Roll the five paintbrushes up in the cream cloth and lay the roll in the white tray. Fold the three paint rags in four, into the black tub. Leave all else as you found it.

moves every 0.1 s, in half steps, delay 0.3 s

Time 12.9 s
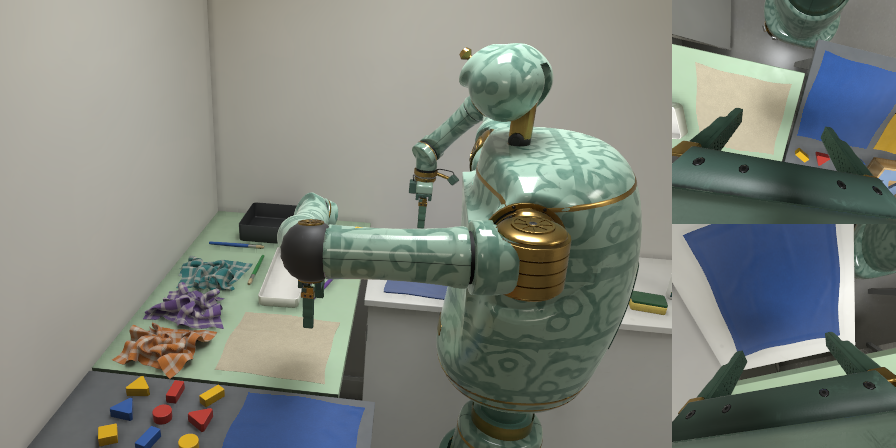C524 R569685677500600501485501401110e604580637 L493675525501600500484500401110e493604453

hold
R497496499500498500500 L499498498
R492494496500492500495 L498498494
R487490493500486500500 L496498489
R482486491500482500494 L495498485
R477482486500476500500 L495496483
R470480484500470500495 L493496479
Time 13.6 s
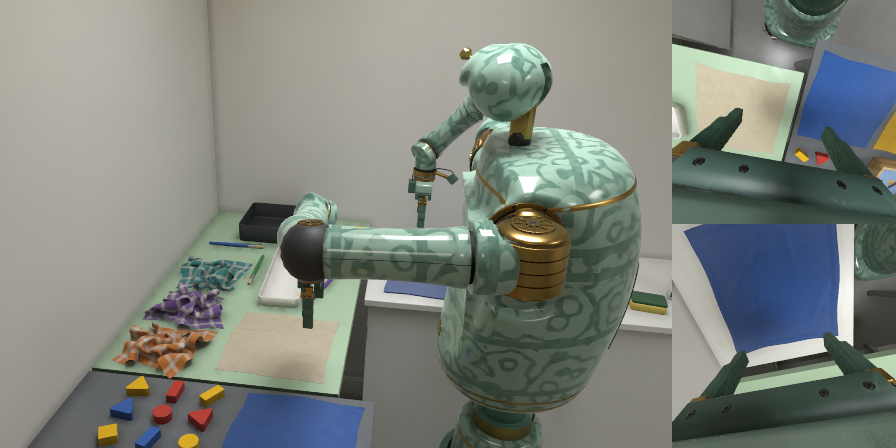C524 R568684676500600501489501401105e603580637 L493675524501600500484500401110e493604453

R467476483500466500500 L490496476
R467476483500466500494 L490496476
R470476484500466500500 L490496476
R467476483500466500495 L493496477
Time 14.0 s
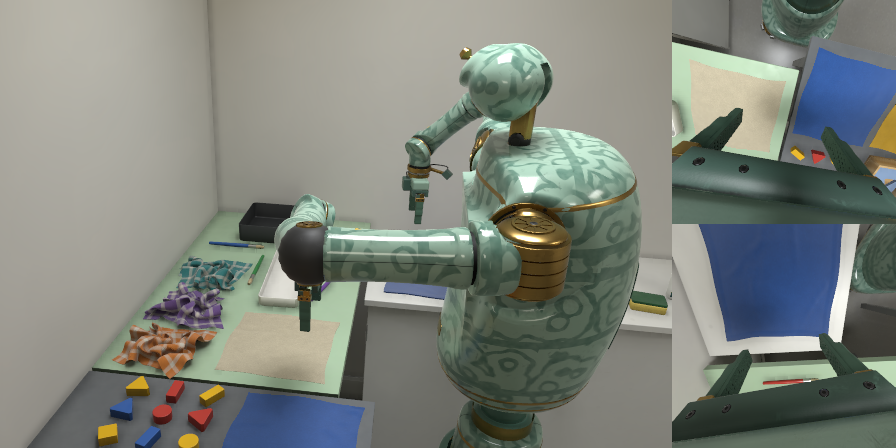C524 R562680673500600501508501400094e603578637 L491675520500600500484500401110e493603449

R467476483498466501500 L492496475
R465476484500466500495 L492496475
R467478483500466500500 L490496476
R467478483500466500494 L490496476
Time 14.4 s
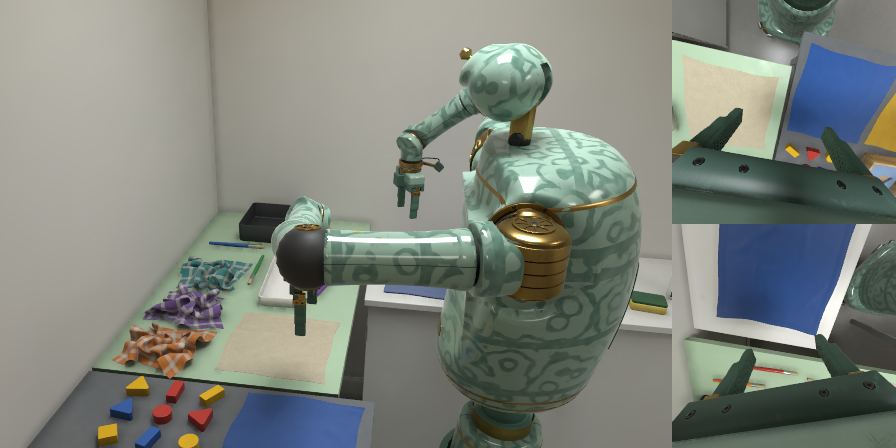C524 R555675670500600501532501405083e602576636 L489674515501600500484500401110e492602445

R467476483498466501500 L490496476
R467476483498466501495 L492496475
R467476483500466500500 L492496475
R467478483501466502494 L491496478
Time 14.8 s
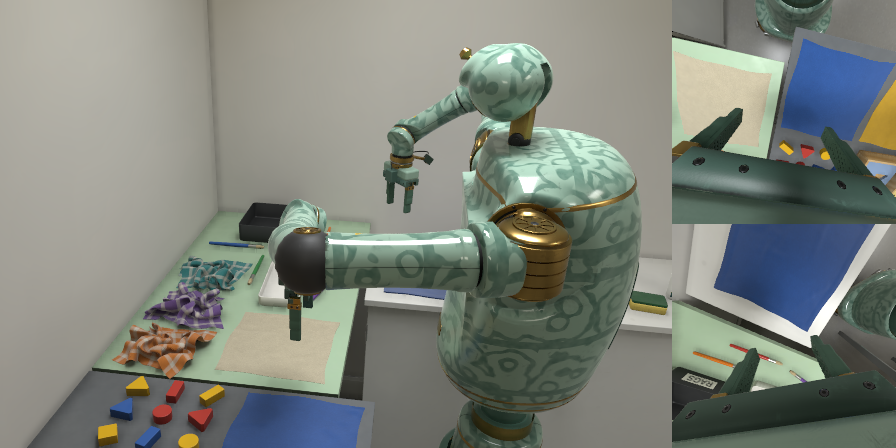C524 R548671666500600501555501416072e601576636 L487673510501600500484500401110e492601440

R467476483501466502500 L491496478500498500500
R468476485500466500495 L490496476
R468476485500466500500 L492496475
R467476483500466500495 L492496475
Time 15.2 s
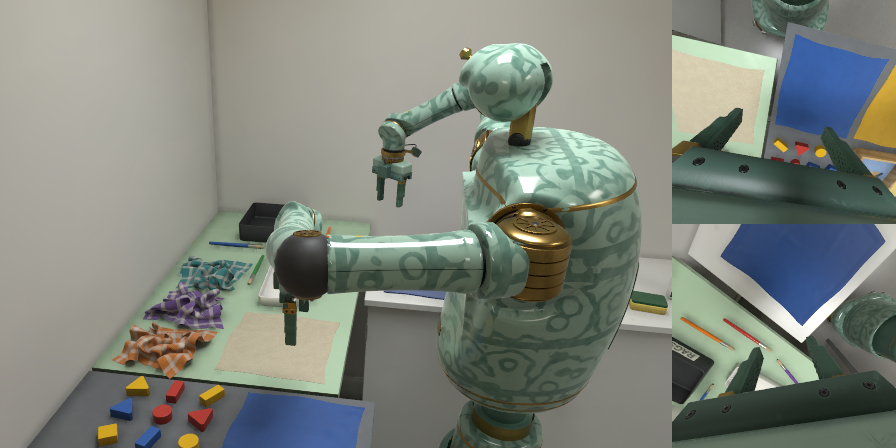C524 R541666663499600500574501433061e599576637 L485673505500600500484500401110e493600435

R467476483500466500500 L492496475
R467476483498466501494 L490496476
R468478485498466501500 L491496478
R468478485500466500497e487512504 L491496478
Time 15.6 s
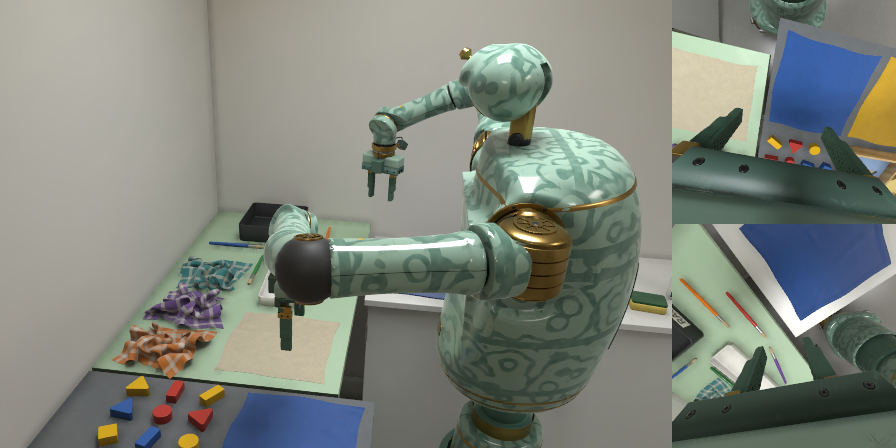C524 R534660659500600501590500456051e596576637 L483672500500600500485500401110e494599429

R470478484500470500500 L493496477
R475480487500474500500 L493496479
R481486491500480500500 L495496485
R485490492501484502500 L497498490
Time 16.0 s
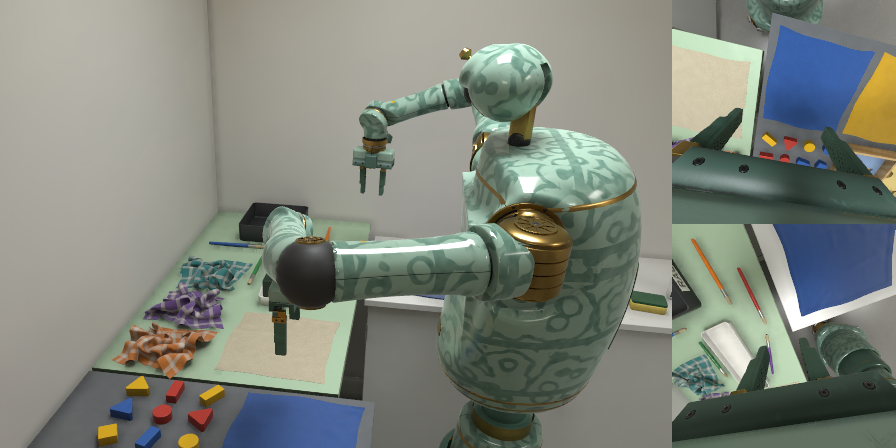C524 R527656656500600500597500477042e594578638 L481671496500600500485500401110e494598426

R492494494 L498498494
R497496499500496500497
R500498500500498500497
L500500500
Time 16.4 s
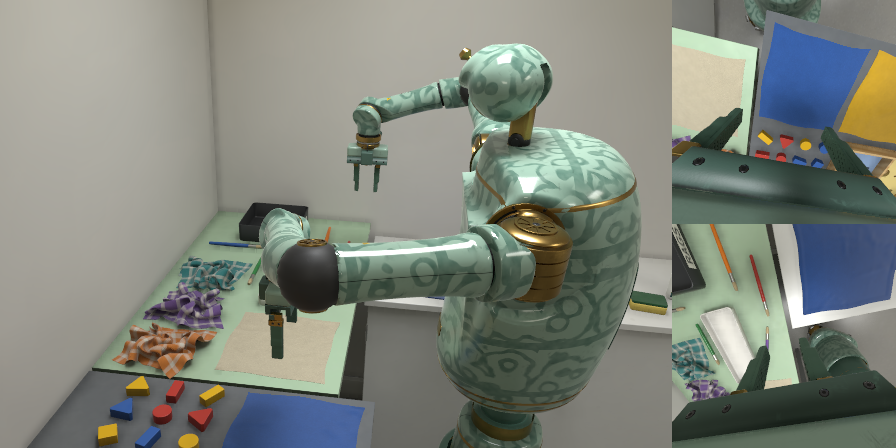C524 R523654654500600500600500491042e591578638 L480671493501600500485500401110e495598423

hold
hold
hold
R500502500
R500508500e496502499 L500498500e499508498
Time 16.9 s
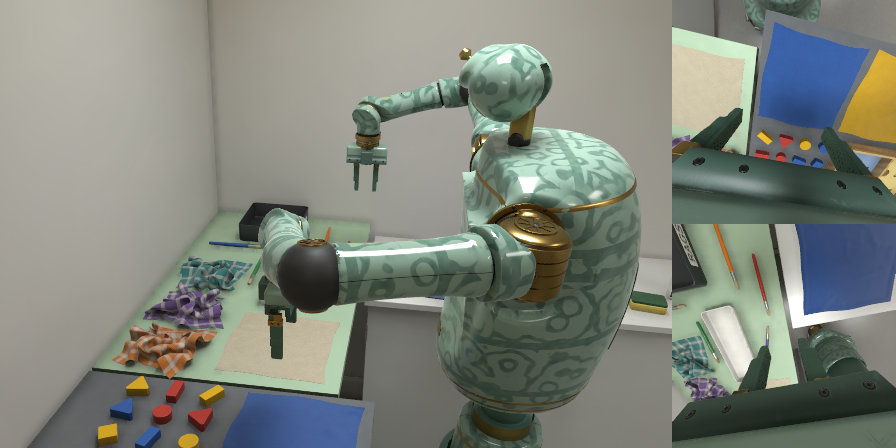C524 R523654654500600500600500492039e591578638 L480671492500600500485500401110e495598423

R502514499e495506497 Le499510496
R501520497e495512497 L502498499e496510495
R499522498500500500500e495516497 Le494510495
R500526500e495520497 Le494512495
R500532500e493524498 Le494514495
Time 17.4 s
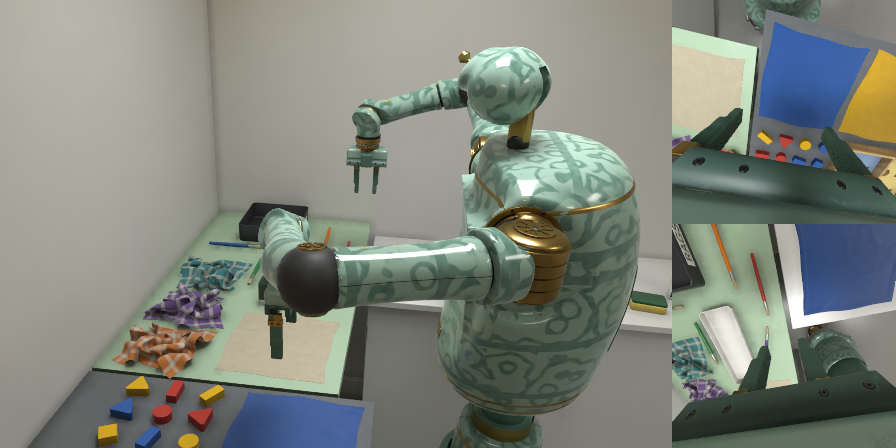C524 R523656654500600500600500491039e590579638 L480671492501600500485500401110e495599423

R500536500e494526500 Le494516495
R500540500e494528500 Le494516495
R500540500e494530500 Le492516496
R500542500e493532498 Le492518496
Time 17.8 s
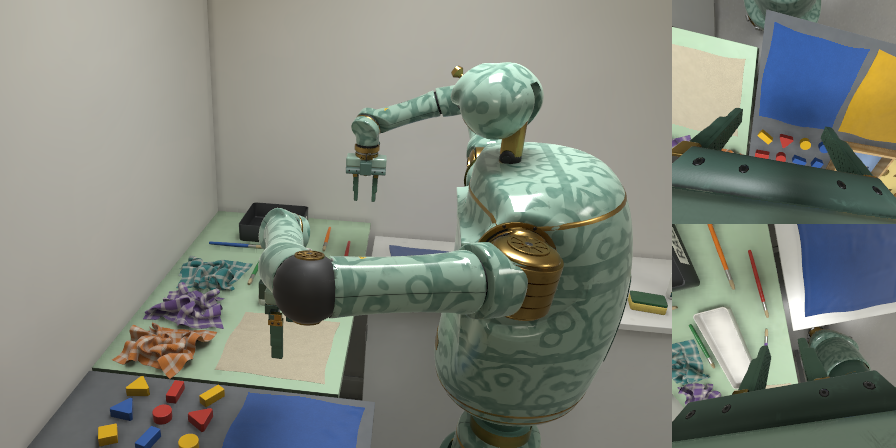C524 R523662654500600500600500491039e589583637 L480671493500600500485500401110e494602422

R502544499e493532498 L502498499e492520496
R502542499e493530498 Le492518496
R500540500e492528496 Le492518496
R502540499e491530497 L502500499e491520497
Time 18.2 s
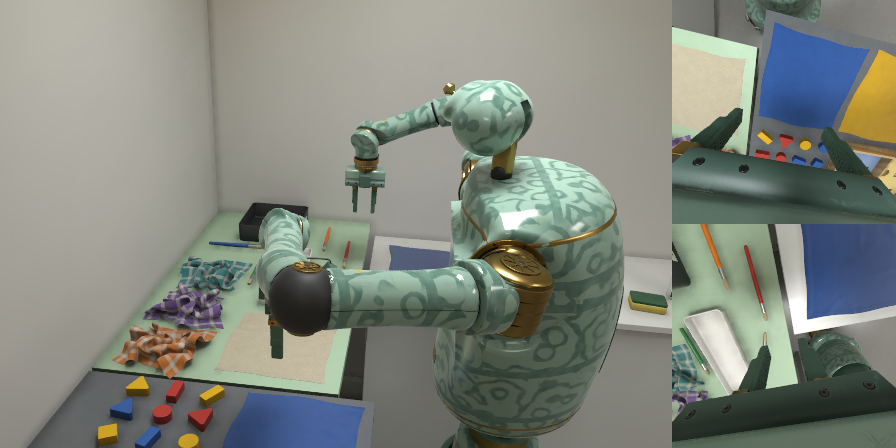C524 R523672654500600500600500491039e588589637 L480671493500600500485500401110e492605421

R499540498e492530496 Le491522497
R499538498e492528494 Le491522499
R502534499e491526492 L502500499e491522499
R502528499e494522494 Le491520499
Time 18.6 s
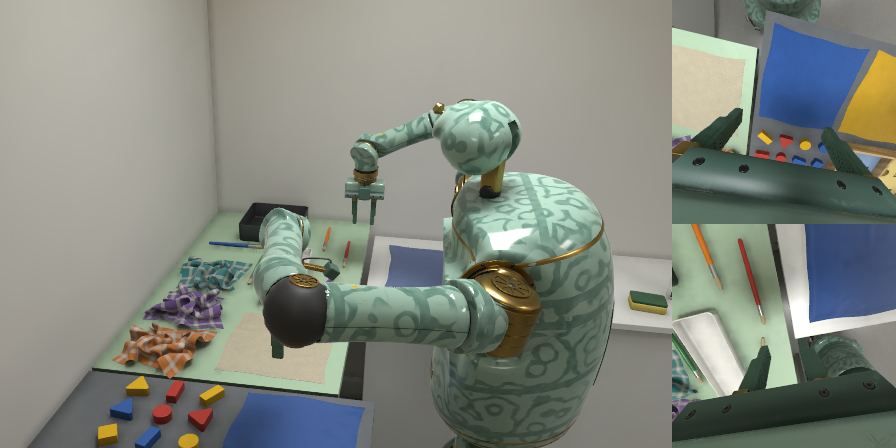C524 R523681654500600500600500491039e587595636 L480671493500600500485500401110e490609420

R502526499e492518494 Le494518500
R502522499e492514496 L500500500e494512500
R502518499e493510498 L502502499e496510499
R502512499e495504497 Le498508501
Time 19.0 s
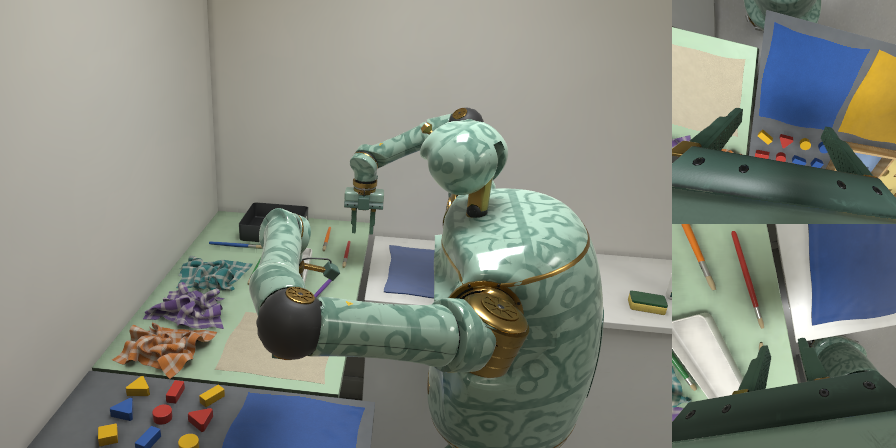C524 R523688654500600500600500491039e585601635 L480670492500600500485500401110e488615420

Re495500497
L500502500
hold
hold
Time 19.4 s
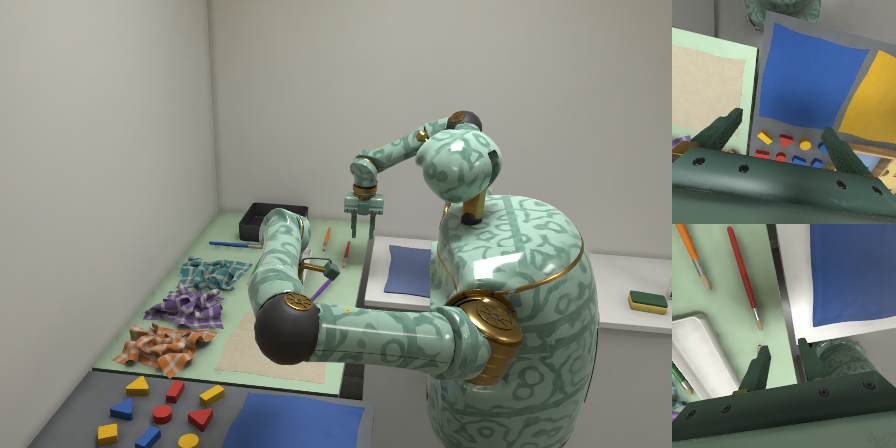C524 R523691654500600500600500491039e584602634 L480671492500600500485500401110e488616420

hold
L501500497
B501499500
L503500495 B501498500
L503500495 B501497500
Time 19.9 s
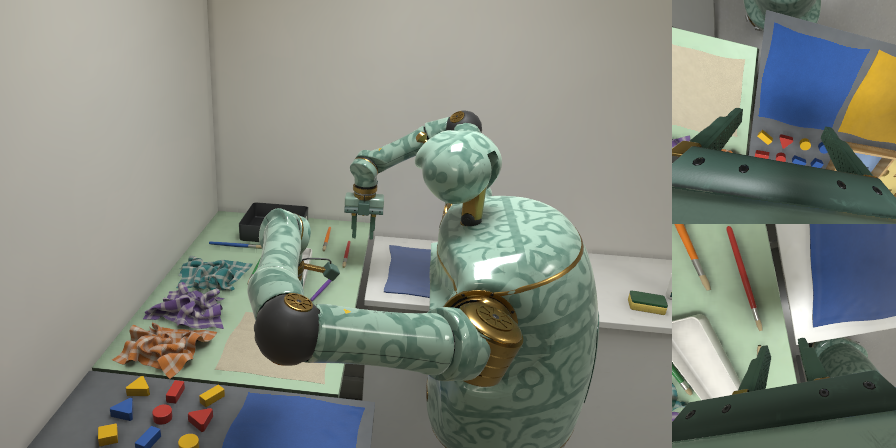C524 R523691654500600500600500491039e584602634 L480671493501600500485500401110e488616420

L503500491 B502496500
L505498488 B503495500
L504500486 B503494500
L506500486 B504493500
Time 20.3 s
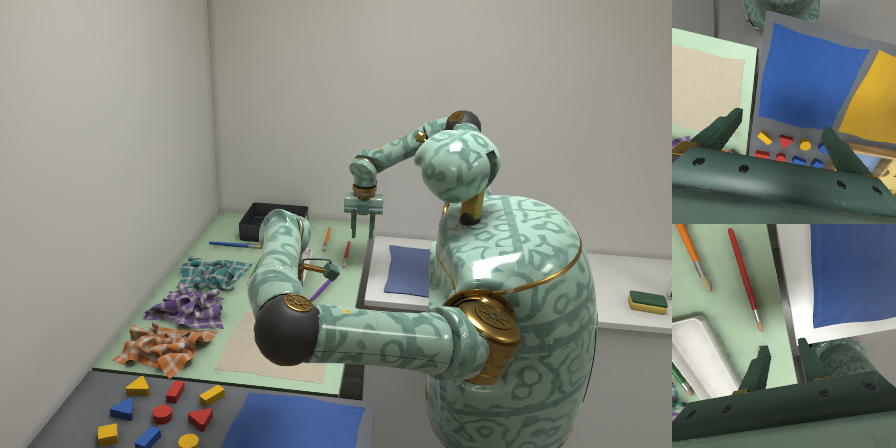C524 R523691655500600500600500491039e584602635 L480671492501600500485500401110e488617420

L510500484 B505492500
L509500482 B505492500
L508500479 B505491500
L509498476 B506490500
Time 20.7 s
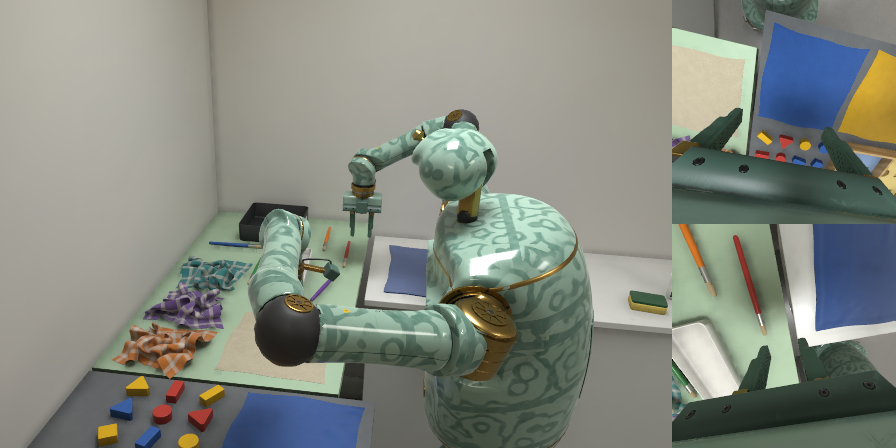C524 R522691658500600500600500491039e583602637 L480671492500600500485500401110e488617420

L509498476 B506489500
L509500476 B506488500
L511500474 B507487500
L512500473 B507487500
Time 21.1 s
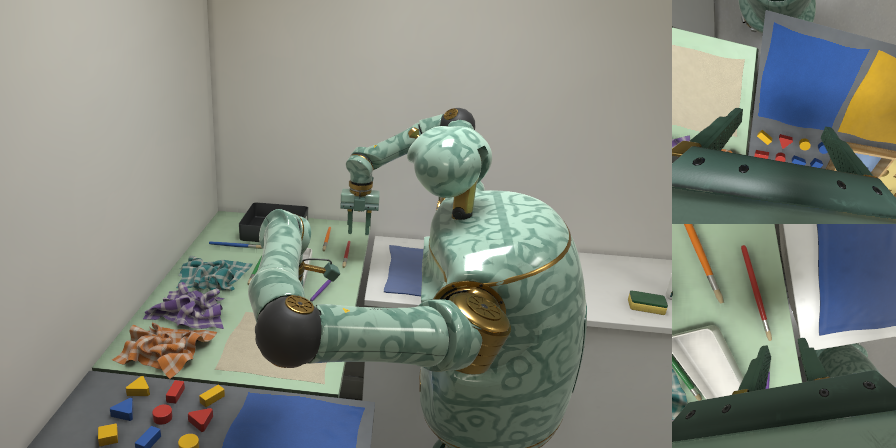C524 R520691662500600500600500491039e581602642 L480671492500600500485500401110e488617419

L512500471 B508486500
L513500469 B508486500
L513500469 B508486500
L513500469 B508485500
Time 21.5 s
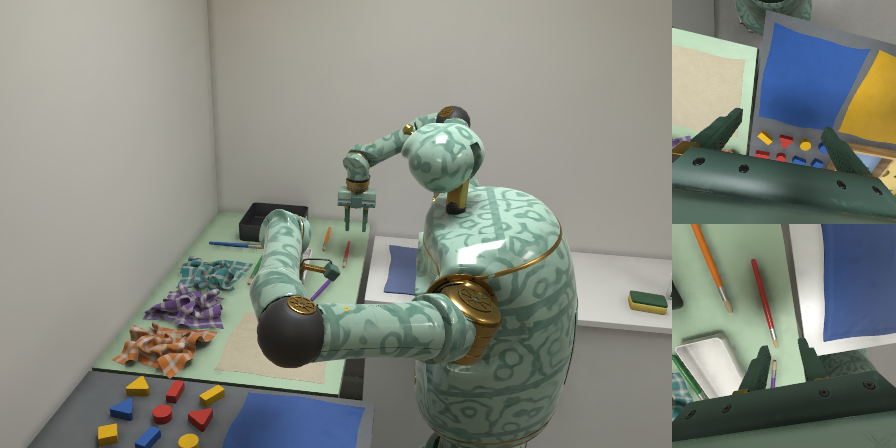C524 R518691668500600500600500491039e579602647 L480671492500600500485500401110e488617420

L513498469 B508485500
L513498469 B508485500
L514500466 B509484500
L513500467 B509484500
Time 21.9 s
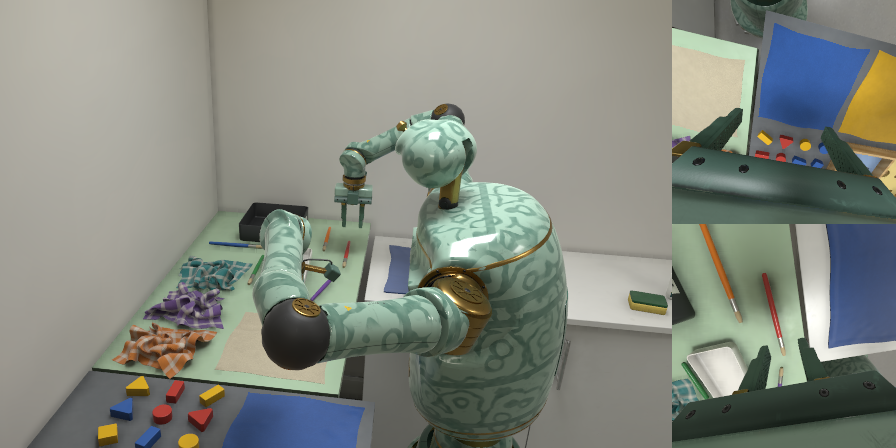C524 R516691674500600500600500491039e577602654 L480671492500600500485500401110e490618420

L513500469 B509484500
L513500469 B508485500
L513500467 B508485501
L514500466 B508485501
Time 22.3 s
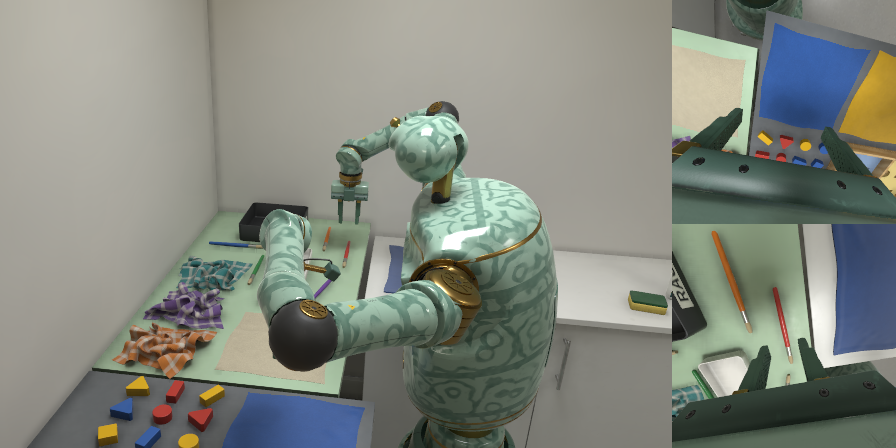C524 R513691681500600500600500491039e574602661 L480671493500600500485500401110e492619420

L513498469 B509485500
L512498471 B508485500
L512500471 B508486500
L513500469 B508486500
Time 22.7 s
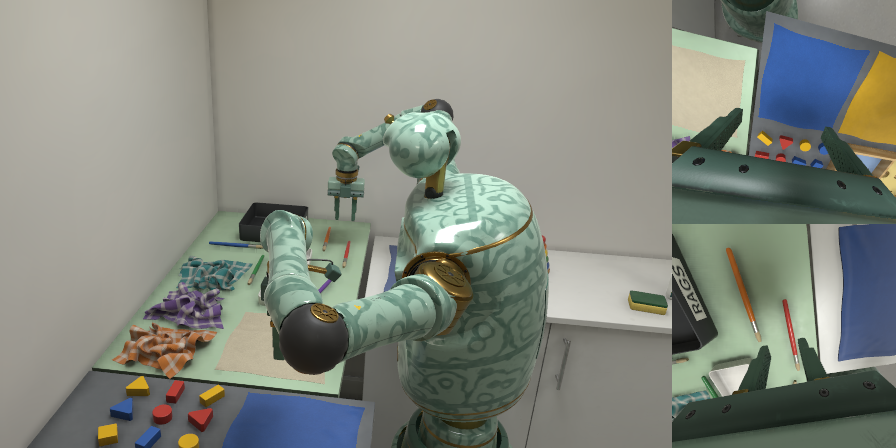C524 R510691688500600500600500491039e571602667 L481671492500600500486500401110e496621421

L512500471 B508487500
L511500474 B507487500
L511500476 B506488500
L511500476 B506488500
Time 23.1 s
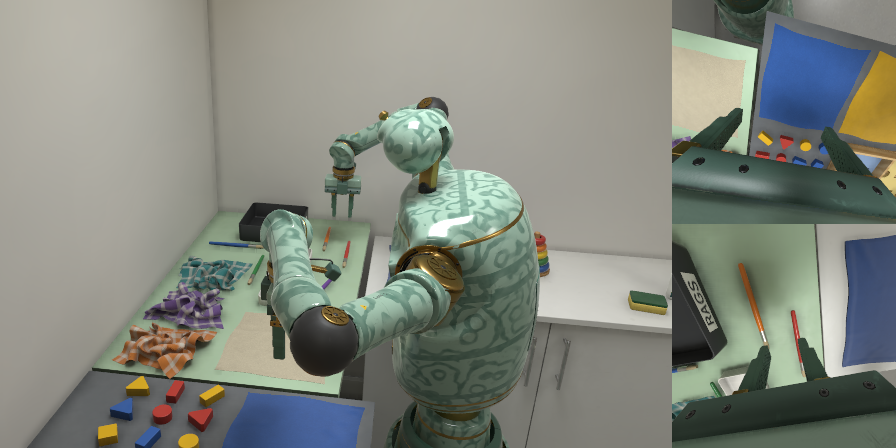C524 R508691694500600500600500491039e569602674 L480671492500600500485500401110e499622422

L509498476 B506489500
L508498479 B506490500
L509500481 B505491500
L507500483 B504492500
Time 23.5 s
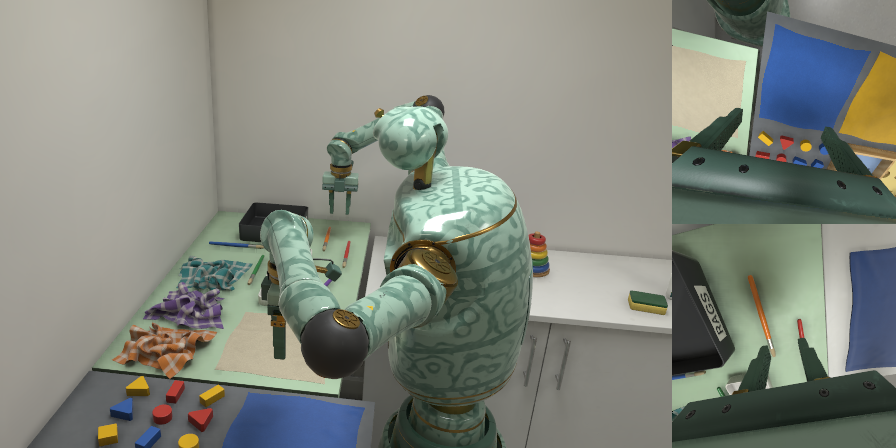C524 R506691700500600500600500491039e567602679 L480671493500600500485500401110e503624424

L508500485 B504493500
L506500486 B504493500
L505500488 B503494500
L503498491 B502496500
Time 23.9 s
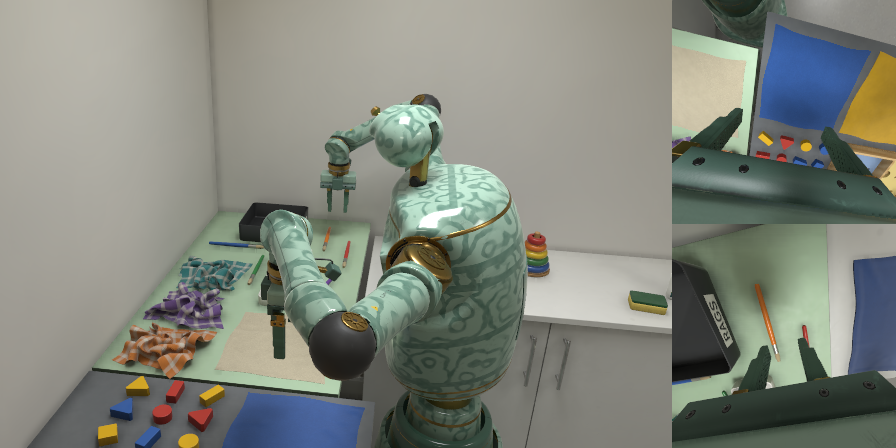C524 R504691704500600500600500491039e565602684 L481671493500600500485500401110e506627425

L506498492 B502497500
L504500492 B502497500
hold
hold
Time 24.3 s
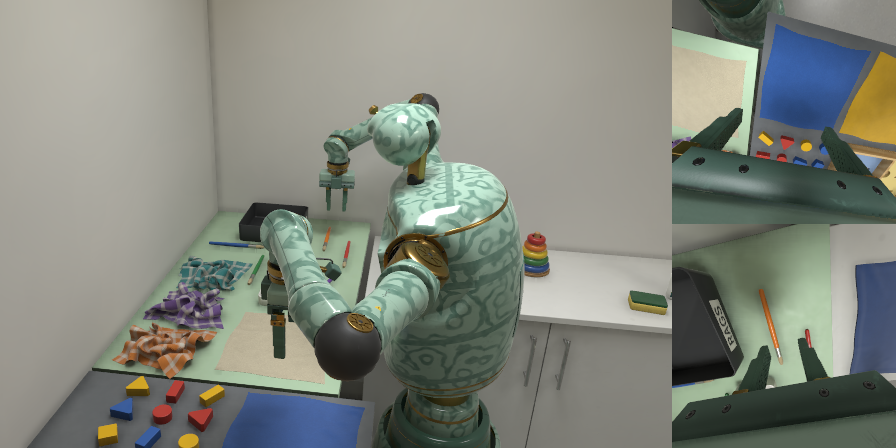C524 R504691706500600500600500491039e564602686 L480671493500600500485500401110e507627426

hold
hold
hold
R497508499
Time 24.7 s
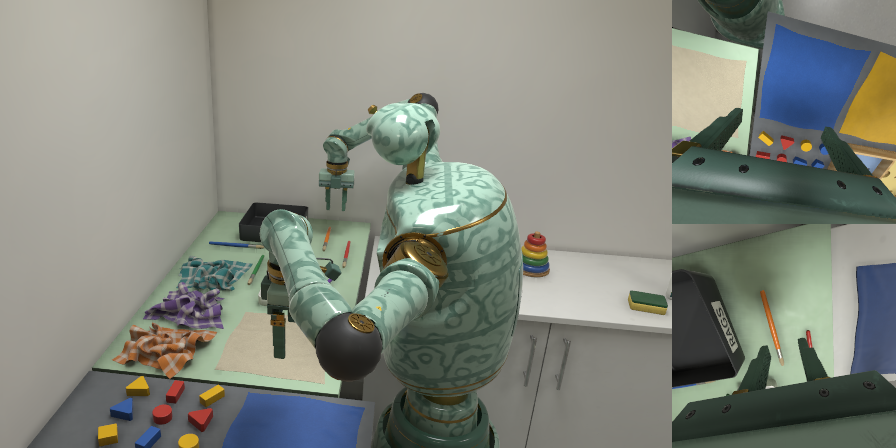C524 R503691707500600500600500491039e564602687 L480671493501600500485500401110e508628427

R495516497
R491526497
R486534496
R484544495
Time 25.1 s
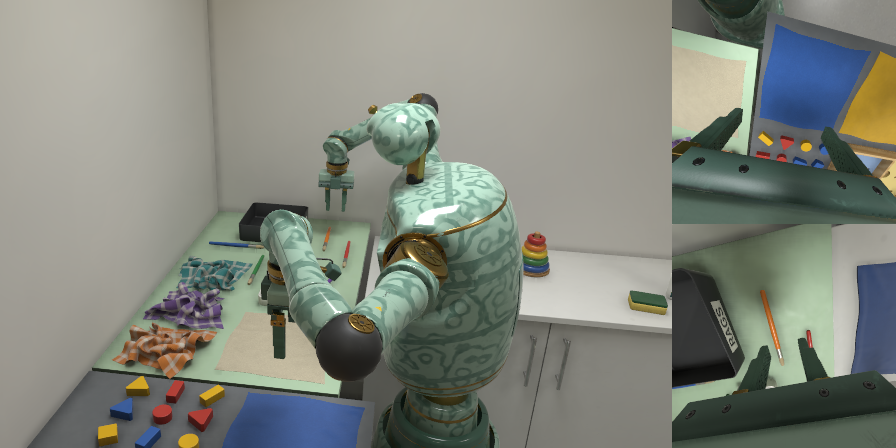C524 R503692706500600500600500491039e564603687 L480671493500600500486500401110e508628427

R484552495
R486556494
R488556495
R491550499
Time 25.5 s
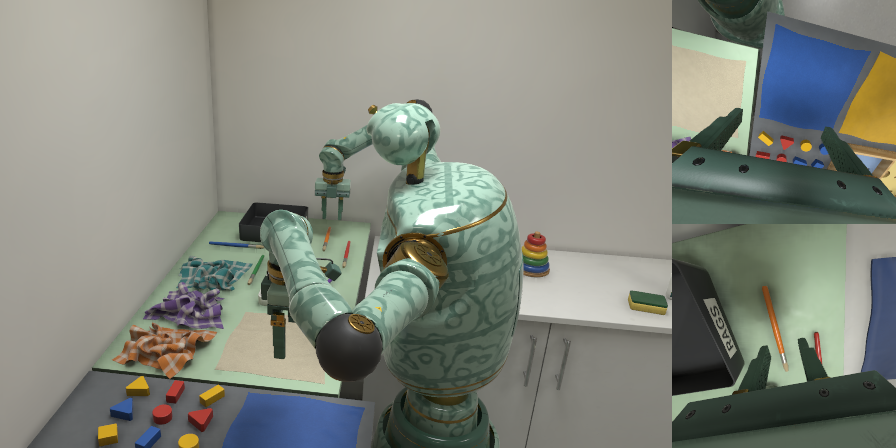C524 R500700706500600500600500492039e561608690 L480671493501600500485500401110e508628427

R496542499
R499530498
R499520498
R500512500
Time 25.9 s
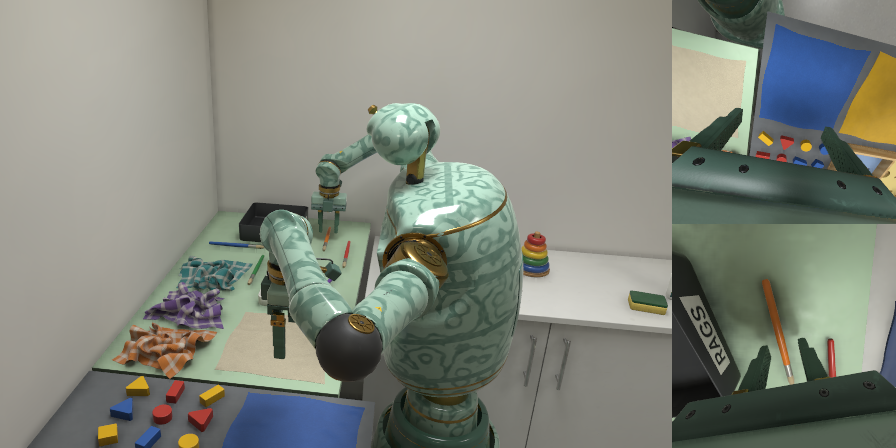C524 R497712705501600500600499492039e557617693 L480671493501600500485500401110e508628427

hold
hold
hold
hold
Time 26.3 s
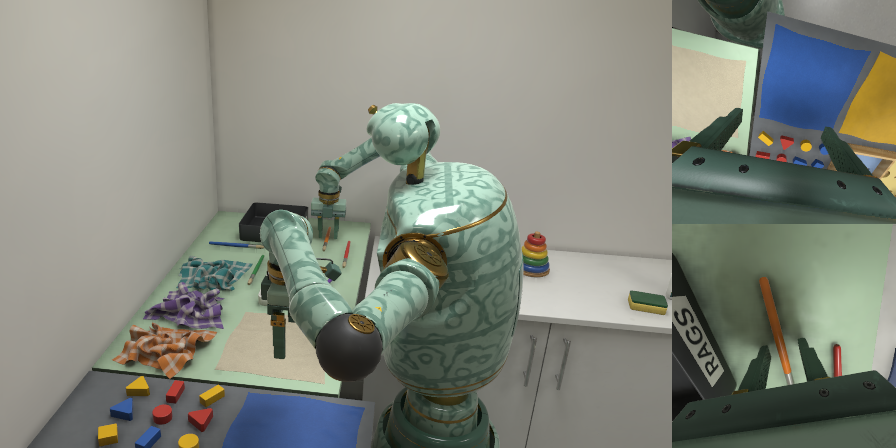C524 R497716705500600500600500492039e557621694 L480671493501600500486500401110e508628427

hold
R500502500
R500506500
R502508499
R502510499
R502510499
R500510500
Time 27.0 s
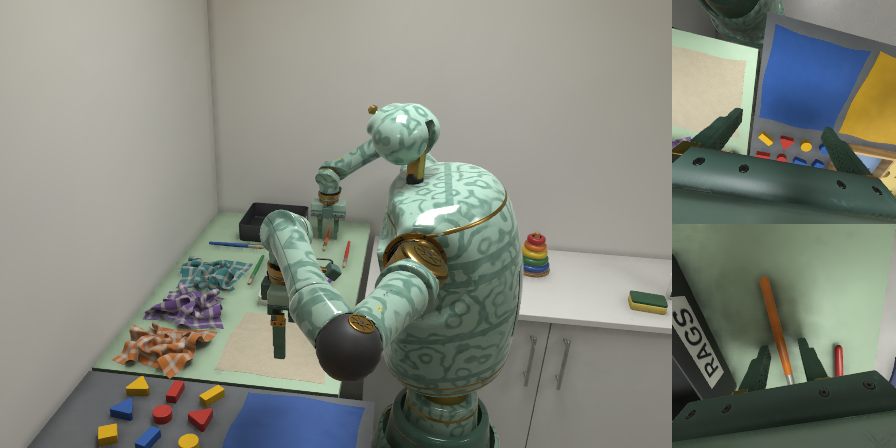C524 R497716705500600500600500492039e557622694 L480671493501600500486500401110e508628427

R500500500
hold
hold
hold
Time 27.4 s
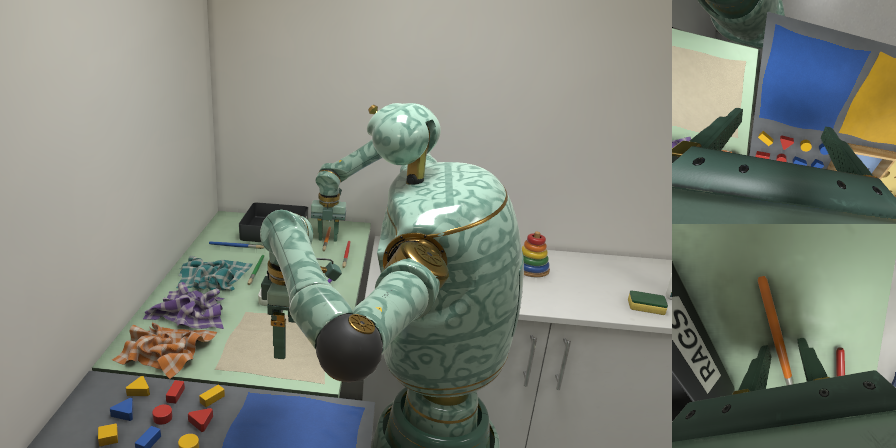C524 R497718705500600500600500492039e557623694 L481671493500600500485500401110e508628427

hold
hold
hold
R500496500
R500494500
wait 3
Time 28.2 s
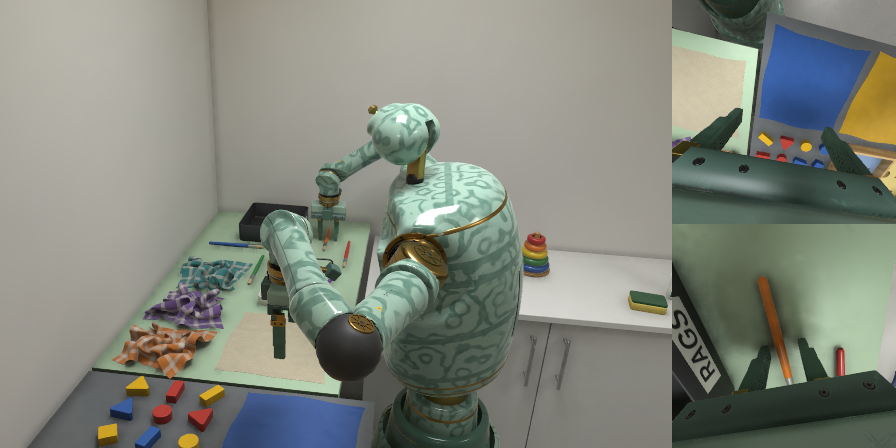C524 R497718705500600500600500492039e557623694 L480671493501600500486500401110e508628427

R502500499500502500495
R502502499
hold
R500500500500500500495
hold
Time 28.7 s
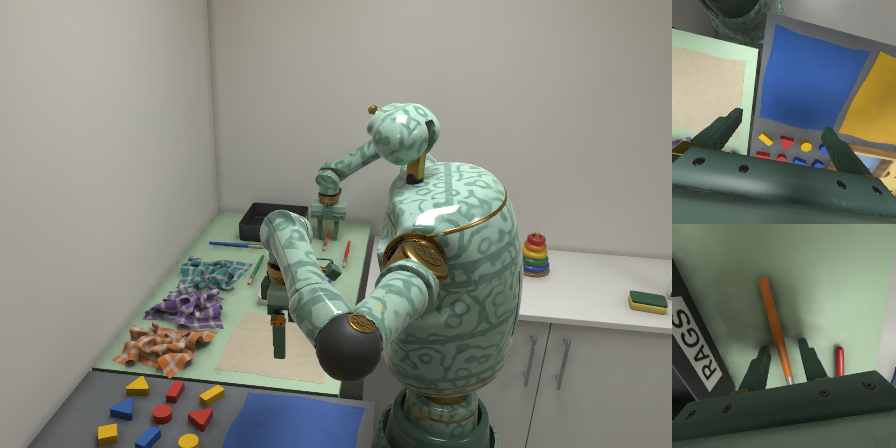C524 R497717705500600500600500491038e557623694 L480671493501600500486500401110e508628427

R500498500500500500495
hold
R500500500500500500495
hold
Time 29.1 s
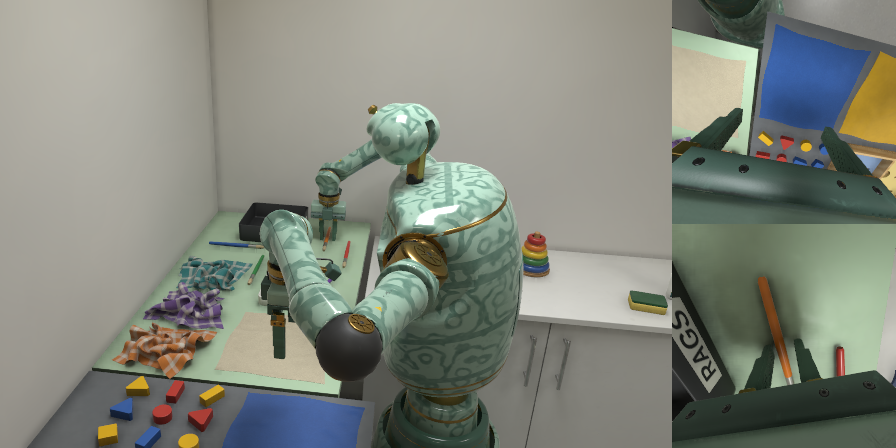C524 R497717705500600500600500491029e557623694 L480671493501600500486500401110e508628427

R502500499500500500495
hold
R500498500500500500496
hold
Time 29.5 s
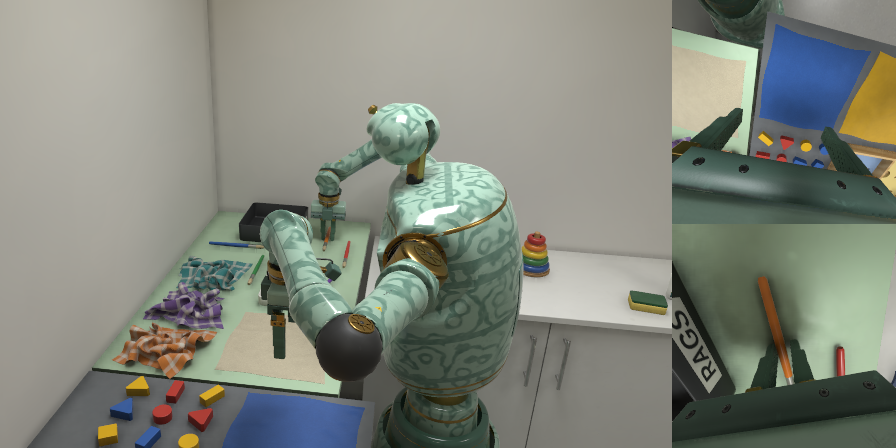C524 R497718705500600500600500491019e557623694 L480671493501600500486500401110e508628427

R500498500500500500497
hold
R502500499500500500497
R502500499500500500497e509510501
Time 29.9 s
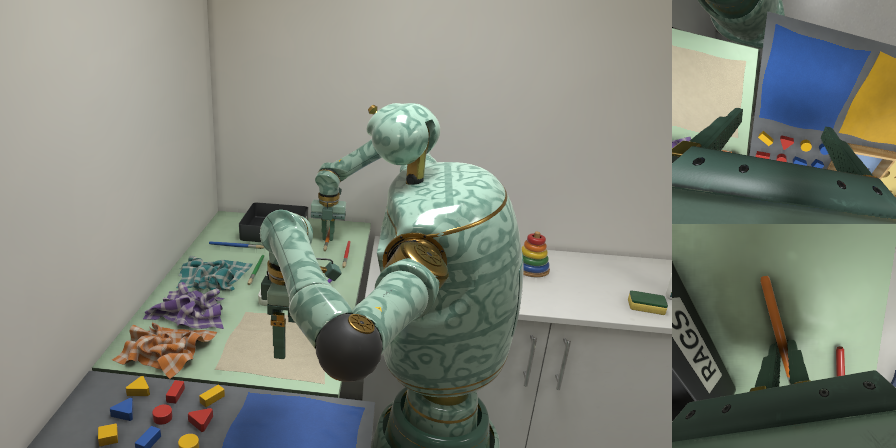C524 R497717705500600500600500491012e557623694 L480671493501600500486500401110e508628427

R500500500500498500497e520528504
R500498500500498500497e525540505
R500498500500500500497e522538504
R499500498500500500497e519536500
R499500498500500500497e515526500
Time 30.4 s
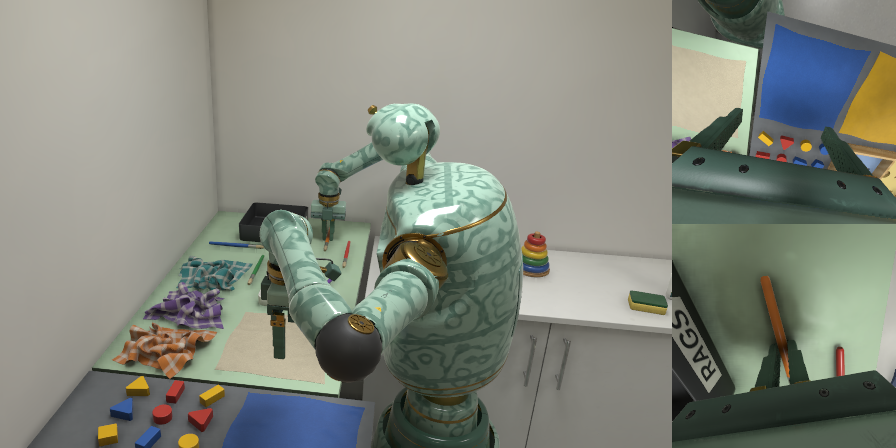C524 R497717705500600500600500492012e560628695 L480671493501600500485500401110e508628427

R499500498500500500497e509522501 Le501500502
R500500500500500500497e506516500 Le501498502
R499500498500500500497e504514501 Le501498502
R500500500500500500497e504512501
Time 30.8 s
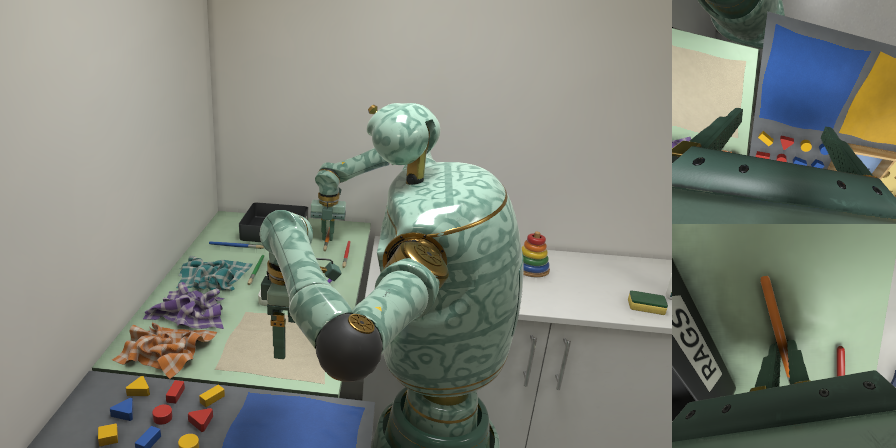C524 R497717705500600500600500491012e562633695 L480671493501600500485500401110e508628427

R499498498500500500497e503510501
R500498500500500500497e504508499 Le497506499
R500498500500500500505e502506499 Le499500498
Re502506499 Le499498498
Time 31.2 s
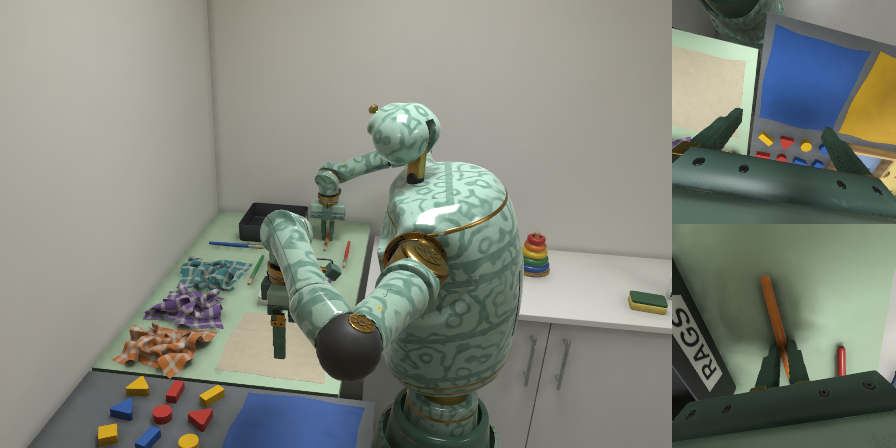C524 R497718705500600500600500491012e564636695 L480671493501600500486500401110e508628427

hold
hold
R500498500
R500496500502498499500
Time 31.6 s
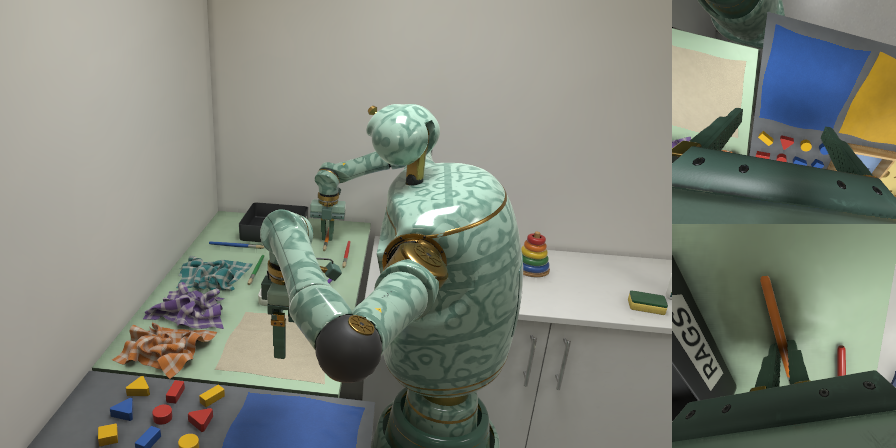C524 R497717705500600500600500491012e564637695 L480671493500600500486500401110e508628427

hold
R500496500
R500486500
R499472498
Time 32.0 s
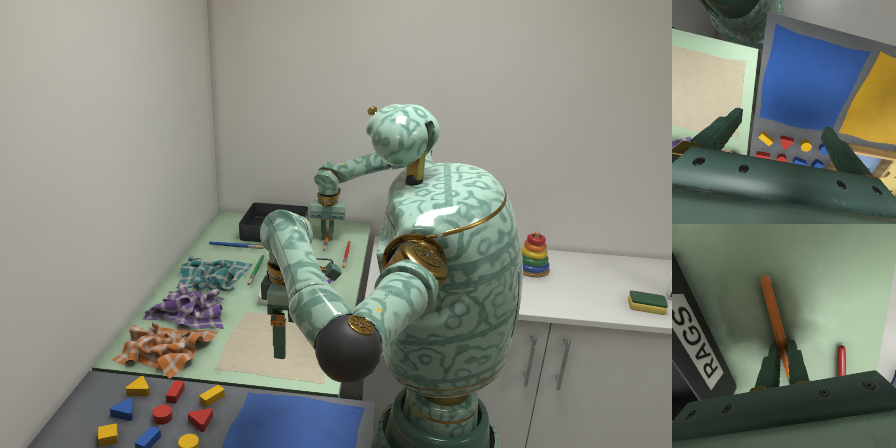C524 R497717705500600500600500492012e564637695 L480671493501600500486500401110e508628427

R501456496
R501444491
R500438481e515492500
R497440465
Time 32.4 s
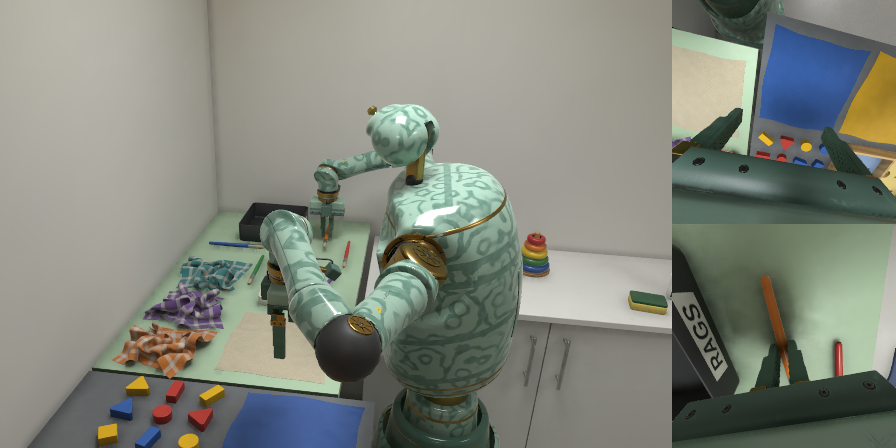C524 R497713705500600500600500492012e564636695 L480671493501600500486500401110e508628427

R493456445500502500500
R492476427
R489490413
R490498407
